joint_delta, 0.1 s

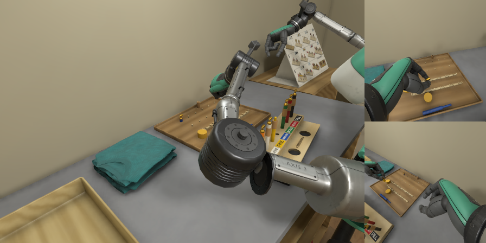R joints 142 60 -90 68 130 -82 9, 613 -285 232, -20 54 -82, 94 34 0, 11, tips 15 29 125, 15 65 126, 6 43 74, -10 41 66, -21 39 59. L joints 140 46 -93 109 82 -63 88, 606 37 150, 10 -50 -86, -99 -14 -3, 0, tips 15 -37 124, 16 -55 125, 7 -44 65, -10 -42 57, -22 -41 52. Torso joints 71. Base. Camera 120 687 489, 66 -57 -48, -68 -73 -7

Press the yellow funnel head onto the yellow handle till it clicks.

R499499500499500500499499t500500500i499500499m500500500r500500499l500500500 L526541527562525453526500t501493498i501507497m500499498r500499498l500500499 B500500500
